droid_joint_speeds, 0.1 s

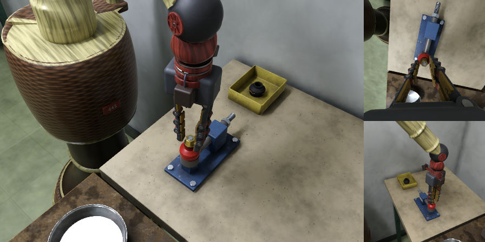R joints 1 8 33 95 0 44 64, 558 -5 130, -1 0 -100, 91 42 -1, 30. Torso joints 269. Camera 886 -322 665, -51 45 -73, 66 75 0

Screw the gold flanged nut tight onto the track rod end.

[-0.02, -0.01, 0.00, 0.01, -0.07, 0.00, -2.03, 0.77, 0.000]
